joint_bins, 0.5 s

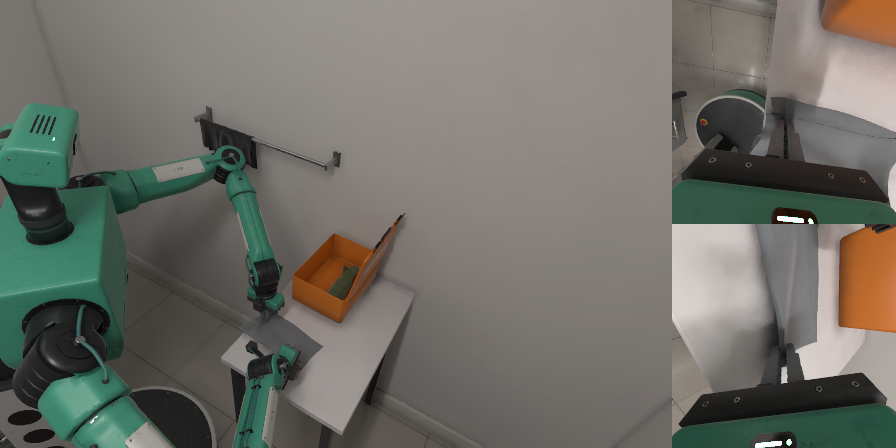R joints 53 52 -85 118 30 -44 -48, 539 -135 23, 52 43 -74, 57 48 67, 8. L joints 91 21 -121 105 -98 61 -55, 500 61 14, 0 1 -100, 64 -77 0, 3. Torso joints 655. Base. Camera 312 -755 1063, 35 71 -61, 93 -36 10

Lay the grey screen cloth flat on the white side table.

128 128 128 128 128 128 128 17 132 132 131 131 133 130 124 10 128 128 128 128
